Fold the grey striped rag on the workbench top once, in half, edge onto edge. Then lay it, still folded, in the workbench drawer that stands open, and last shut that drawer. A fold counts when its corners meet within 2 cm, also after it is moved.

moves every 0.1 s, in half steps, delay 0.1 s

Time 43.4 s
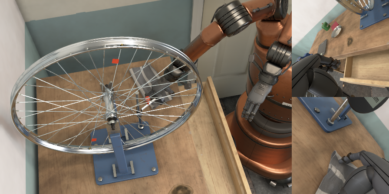C557 R501839469503600492404500471080t513485601i519582605m505595601r492534556e562728474 L580789426500600499557500582081t513510603i518411604m503411605r489410602e637700495

R504500502t500507501i500499500m500490502r499500500
R507502502i500501500m500498501r500500501
R507502502t500502500i500498500m500497501r500500501
R507502502t500510500i500494500m500494500r500500497
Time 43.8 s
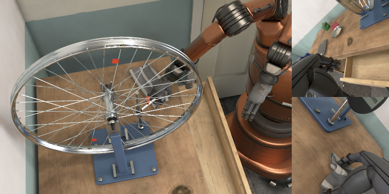C557 R503838469502600491404500471066t513501605i520577606m505583605r491534555e563728474 L580789426500600499557500582081t513510603i518411604m503411605r489410602e637700495

R507502502t500508501i500495500m500494500r500500497
R507502502t500503500
R505502504t500500499i500498499m500496500r500500498
R505502504t500498499i500499499m500497500r500500498
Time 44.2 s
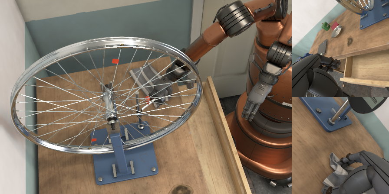C557 R504838469502600491404500471054t513509605i520572606m506579605r491534552e564728473 L580789426500600499557500582081t513510603i518411604m503411605r489410602e637700495

R507502502r500501498
Rt499500500i500498500m500496500r500501500e510506490
R506502501r500500501
R507502502r500500502e509506488
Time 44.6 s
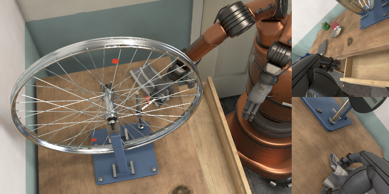C557 R505838470502600492404500471053t513508605i520570605m506577605r491535551e565728472 L580789426500600499557500582081t513510603i518411604m503411605r489410602e637700495

R507500502e509506488
Rr500500502
R504502502
R505502504
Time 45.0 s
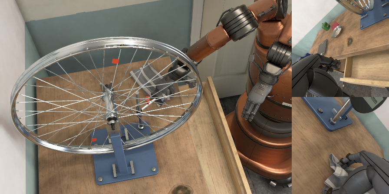C557 R506838470502600492404500471051t512508605i520569605m506575605r491534553e567729470 L580789426500600499557500582081t513510603i518411604m503411605r489410602e637700495

R507500502r500500501
R507500502
hold
R503502500
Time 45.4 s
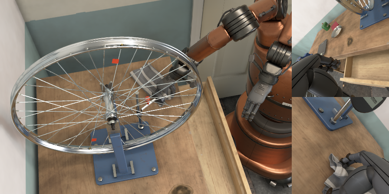C557 R507838470503600492404500471051t512508605i520569605m506575605r491534554e567729470 L580789426500600499557500582081t513510603i518411604m503411605r489410602e637700495

R503498500
R501478502
R496458508
R482450532500496503500
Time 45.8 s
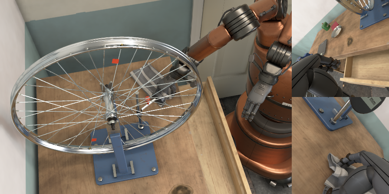C557 R507837470503600492404500471050t512508605i520569605m506574605r491534554e568727470 L580789426500600499557500582081t513510603i518411604m503411605r489410602e637700495

R464454558498490504500t500490499i500511500m500506500r500499501e467462559
R455464576498488504500e453472570
R451472581496488505500t500492500e453484567
R454482581499488506500r500500501e452496565
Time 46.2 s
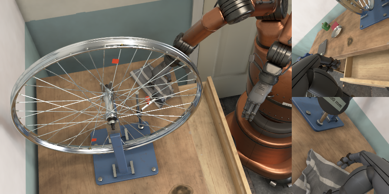C557 R499826484500600491407497465065t512501604i520578605m506579605r491533555e560719485 L580789426500600499557500582081t513510603i518411604m503411605r489410602e637700495

R455492583501490504500e450502566
R455500583500492503500
R457504582500492503500
R468506563501494502500
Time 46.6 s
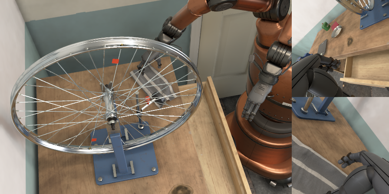C557 R488825502497599490410494458068t512499605i520580605m506580605r491534556e549721498 L580789426500600499557501582081t513510603i518411604m503411605r489410602e637700495

R479504544500496500500
R490502523500498500500
hold
hold
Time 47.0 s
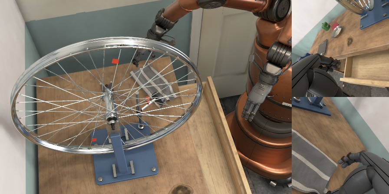C557 R484826510497600491411493455068t512499605i520580605m506580605r491534556e546724501 L580789426500600499557500582081t513510603i518411604m503411605r489410602e637700495

hold
R495502496502492499500t501511500i500487500m500488500
R489508493505482496500
R488510491505478496500t500510500i500488500m500488500
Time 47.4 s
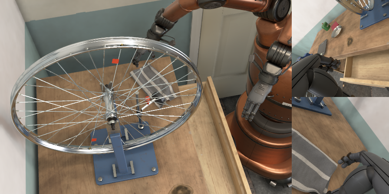C557 R484826510498600491412494453064t512501605i520577605m506578605r491534556e546724502 L580789426500600499557500582081t513510603i518411604m503411605r489410602e637700495

R488510491505478496500t500510499i500488500m500488500
R488510491504480495500t500510499i500493500m500489500
R489508493504482495500t500510500m500495500
R492506496503488498500t500503500i500496500m500496500
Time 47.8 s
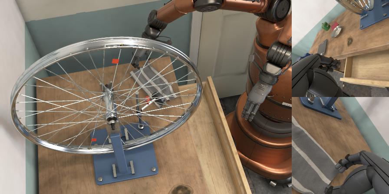C557 R481829508502600495421499439034t513514604i520561605m506562605r491534556e543728502 L580789426500600499557500582081t513510603i518411604m503411605r489410602e637700495

Rt500502500i500497500
Ri500499500m499499500
R502500499t500507499i500497499m499497499r500500499
R500510500t500501500i500499500m500499500r500500499
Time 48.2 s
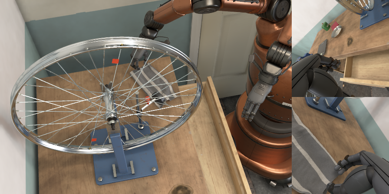C557 R480829508504600496424500435026t513519604i520558605m506558605r491534556e542730502 L580789426500600499557500582081t513510603i518411604m503411605r489410602e637700495

R500522500t500507499i500496499m500496499
R499528498t500501500i500499500m500499500
R499528498t500499501i500501501m500501501r500500501
R500526500i500502501
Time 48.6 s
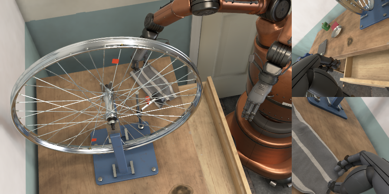C557 R480834507504600496424500435018t513524604i520555605m505555604r491534555e541733502 L580789426500600499557500582081t513510603i518411604m503411605r489410602e637700495

R500522500
R499512498t500499500m500501500
R500504500
hold
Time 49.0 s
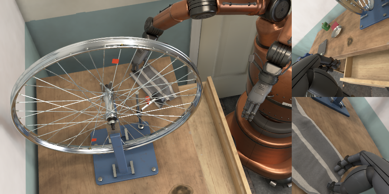C557 R480838507503600496424500435023t513521605i520557606m505557605r491534556e539736502 L580789426500600499557500582081t513510603i518411604m503411605r489410602e637700495

hold
R501502502t500495500i500506500m500507501
R504502502t500481500i500518500m500521500
R505502504t500478499i500519499m500524499
Rt500478498i500518498m500524498
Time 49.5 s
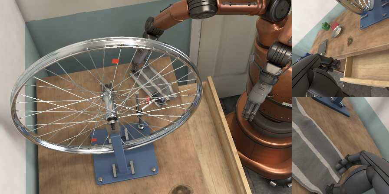C557 R481838508503600496424500435049t513508605i520571606m505570605r491534556e539736502 L580789426500600499557501582081t513510603i518411604m503411605r489410602e637700495

R502502503t500485498i500508499m500517498
Rt500499500i500501500m500509499
R505500504t500509501i500494501m500497501r500500499
R505500504t500517502i500490501m500488502r500500498
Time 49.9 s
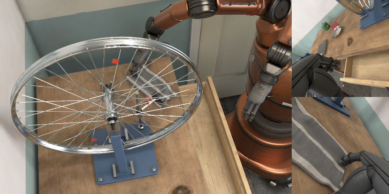C557 R481838508503600496424500435072t513497604i520578605m505586603r491534556e539736502 L580789426500600499557500582081t513510603i518411604m503411605r489410602e637700495

Rt500505500i500498500m500492502r500501500
R504500505i500501500m500493501r500500501
Rt500503500i500497500r500500501
R504502505t501510500i500493500m500494500r500500497
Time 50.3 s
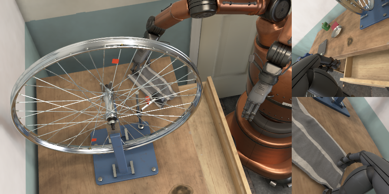C557 R482838509503600496424500435057t512506604i520574605m505577605r491534555e539736502 L580789426500600499557500582081t513510603i518411604m503411605r489410602e637700495

R505502504t500508500i500494500m500497500r500500497
R505502504i500496500m500497501
R504502505i500497500m500496501r500500498
R504502505
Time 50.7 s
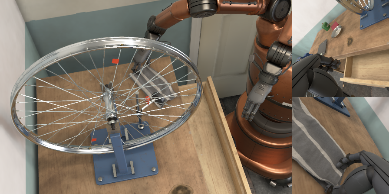C557 R482838509503600496424500435044t513514604i520567605m505575605r491534552e539735503 L580789426500600499557500582081t513510603i518411604m503411605r489410602e637700495

R506502505
hold
R502502503i500499500r500500501
Rr500500502
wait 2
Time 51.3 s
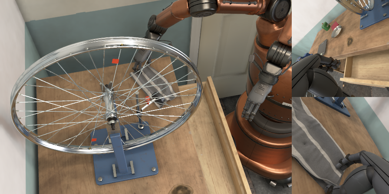C557 R483838510503600496424500435042t513514604i520565605m506572605r491534553e540735503 L580789426500600499557500582081t513510603i518411604m503411605r489410602e637700495

R500502500t500499500r500500501
R499500498t500496500i500503500m500499500r500500501
R499500498t500494500i500506500r500500502
R499500498t500494500i500507500m500501500
R498500497
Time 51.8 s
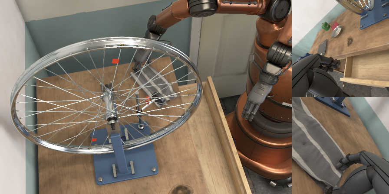C557 R483838510503600496424500435048t513509604i520569605m506571605r491534555e540735503 L580789426500600499557500582081t513510603i518411604m503411605r489410602e637700495

R496500498
hold
Rt500499500
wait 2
R505488504t500511500i500489500m500489500
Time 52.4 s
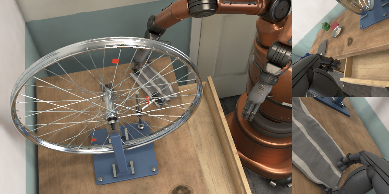C557 R482838509503600496424500435052t512507604i520572605m506572605r491534555e540735503 L580789426500600499557500582081t513510603i518411604m503411605r489410602e637700495

R509474505t500507500i500497500m500497500
R511466504500502500500t501513499i500494500m500494499r500500498
R510464500t501518497i499492499m500492498
R510468497500504500500t500502500i500495500m500495500r500500501e516474495
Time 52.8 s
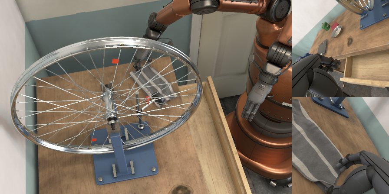C557 R484833510503600496424500436039t513515604i520566605m506566605r491534555e541731503 L580789426500600499557500582081t513510603i518411604m503411605r489410602e637700495

R509472495500504500500t499498501i500497500m500496501e517476492
R506484498t500500501i500498500m500499501r500500501
R502494499t500497501i501500500m500500501
hold
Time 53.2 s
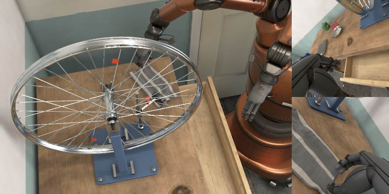C557 R486828509503600496422500437028t512520604i520561605m506561605r491534556e544726502 L580789426500600499557500582081t513510603i518411604m503411605r489410602e637700495

Rt500497500i500501500
R501500502500504500500t500505500i500495500m500495500r500500501
R499504506501514502500m500494500
R495508509501526502500m500494500
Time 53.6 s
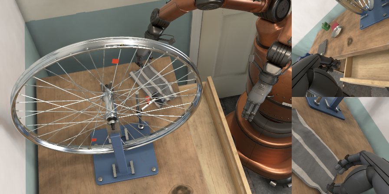C557 R485828510503600496419500441022t513522605i520557605m506557606r491534556e545726502 L580789426500600499557500582081t513510603i518411604m503411605r489410602e637700495

R495510509503532500500t500503499i500499500m500498499
R495510509504534502500t500508498i499496499m500496498r500500498
R495512509504534502500t500501500i500498500m500499500r500500499
R497514510504532502500t500499500i500499500
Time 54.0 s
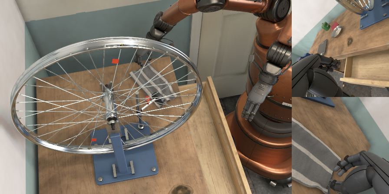C557 R484831512501600498408500460014t513527604i520554605m506554604r491534555e545726500 L580789426500600499557500582081t513510603i518411604m503411605r489410602e637700495

R502516509504526502500r500500501
R505518506504520502500
R508518504501512502500
R512518503
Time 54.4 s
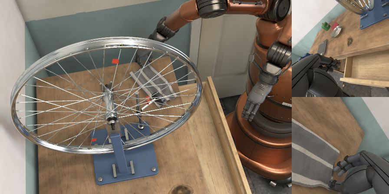C557 R485835513500600500402500478016t513525604i520554605m506554605r491534556e546729494 L580789426500600499557500582081t513510603i518411604m503411605r489410602e637700495

R512516503
R510514503
R505508504
hold
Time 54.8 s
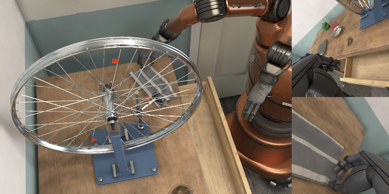C557 R487838514500600500402500478016t513525604i520554605m506554605r491534556e546732493 L580789426500600499557500582081t513510603i518411604m503411605r489410602e637700495

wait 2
R499500498t500503501i500496500m500495500
R496502498
R496502498t500504500i500495500m500494500
R494500499t500502500i500499500m500499500
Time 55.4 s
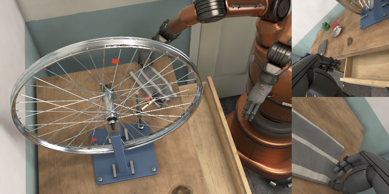C557 R486838514500600500402500478011t513527605i520551605m506550606r491534556e545732493 L580789426500600499557500582081t513510603i518411604m503411605r489410602e637700495

R494500499t500508497i499496499m499496498r500500499
R496500498t501514495i499494498m499494497r500500497
Rt502517493i499492497m499492496
Rt501512496
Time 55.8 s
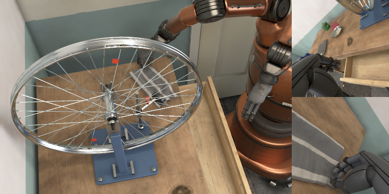C557 R485838514500600500402500478000t513536602i519546604m505545603r491534554e545733493 L580789426500600499557500582081t513510603i518411604m503411605r489410602e637700495

Rr500500498
Rm500497499r500500498
Rt500494502i500502501m501503502r500500503
Rt499492503m501505502
R500498500t499486503i501509502m501511502
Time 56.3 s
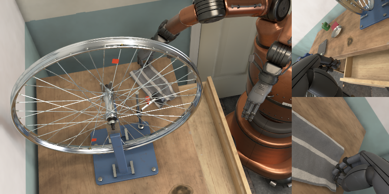C557 R485838514500600500402500478000t513537602i520546604m505544604r491534553e545733493 L580789426500600499557500582081t513510603i518411604m503411605r489410602e637700495

R500490500t499479502i500517501m500518501
R500484500t500481501i500516501
R501488502t500488500m500510500
R501492502
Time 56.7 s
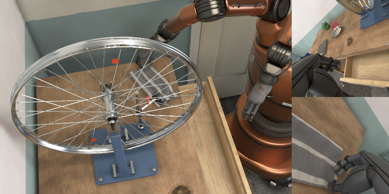C557 R485837514500600500402500478027t512520605i520560606m505560605r491534555e546731493 L580789426500600499557500582081t513510603i518411604m503411605r489410602e637700495

R500478500500498500500
R500464497500494500500
R504466492500484500500
R507474487499474498500
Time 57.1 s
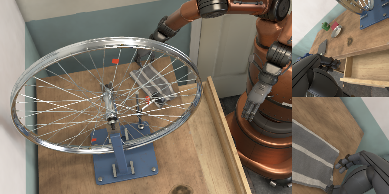C557 R485831513500600500403500475036t512515604i520564606m506563605r491534555e548725495 L580789426500600499557500582081t513510603i518411604m503411605r489410602e637700495

R506482485496468498500
R506486485496468498500
R506488485496472498500
R504490489499478498500
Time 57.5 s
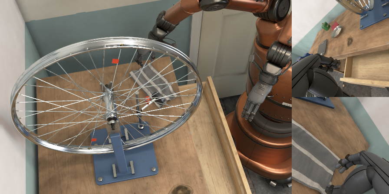C557 R487827510501600498412500453036t512515604i520564606m506563605r491534555e548723500 L580789426500600499557500582081t513510603i518411604m503411605r489410602e637700495

R504494495499486498500
hold
hold
R495508504501514502500
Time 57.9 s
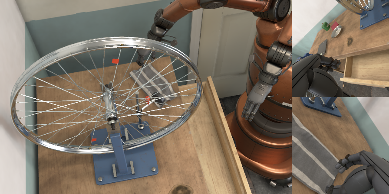C557 R487826509502600497416500446036t512515604i520564606m506563605r491534555e547723500 L580789426500600499557500582081t513510603i518411604m503411605r489410602e637700495

R490518510504526502500
R489524511504530502500
R490524513504530502500
R491524512502524503500
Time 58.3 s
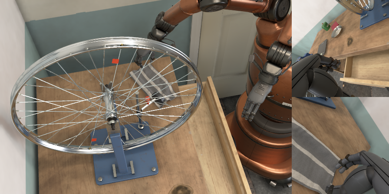C557 R485830510501600499409500459036t512515604i520564606m506563605r491534555e547725498 L580789426500600499557500582081t513510603i518411604m503411605r489410602e637700495

R496524511501518502500
R502522509501512502500
R506520505
R507518502500500500500
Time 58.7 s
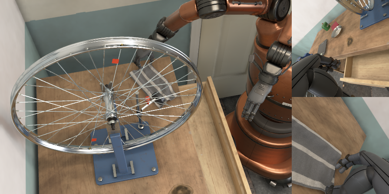C557 R484835513500600500404500473036t512515604i520564606m506563605r491534555e546730494 L580789426500600499557500582081t513510603i518411604m503411605r489410602e637700495

R504516502
R501508502
hold
hold
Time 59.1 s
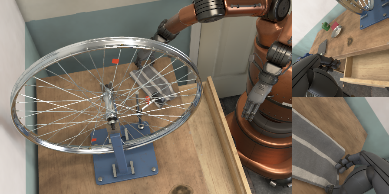C557 R485838513500600500404500473036t512515604i520564606m506563605r491534555e545733493 L580789426500600499557500582081t513510603i518411604m503411605r489410602e637700495

hold
R499502498t500505500i500494500m500495500
R496502498
R494502499t500505500i500494500m500495500
R494502499t500504500i500494500m500495500
R494502499t500504500
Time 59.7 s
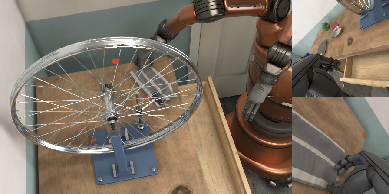C557 R484838513500600500404500473027t513519604i520559606m505559605r491534555e545733493 L580789426500600499557500582081t513510603i518411604m503411605r489410602e637700495

R494502499t500504500
Rt500504499i500496499m500498499
R500502500t501510497i499494498m500495498r500500498
Rt501514496i499491498m499492498
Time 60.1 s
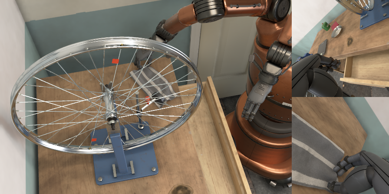C557 R483838513500600500404500473018t513524604i520554605m505555605r491534555e544733494 L580789426500600499557500582081t513510603i518411604m503411605r489410602e637700495

Rt501511497i499494498m499494498r500500497
Rt500505499m500497499
Rt500500501i500499500m500500501r500500498
R500500500t500497501i500500501m500501501r500500498
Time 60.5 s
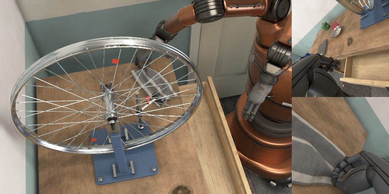C557 R483839513500600500404500473003t513533602i519548604m505549604r491534552e544733494 L580789426500600499557500582081t513510603i518411604m503411605r489410602e637700495

Rt500495501i501501501m500502501r500500498
R500498500t500496502m500501501r500501498
R500496500r500501500
R500492500t500498501i500501501r500500501
R500488500r500500502
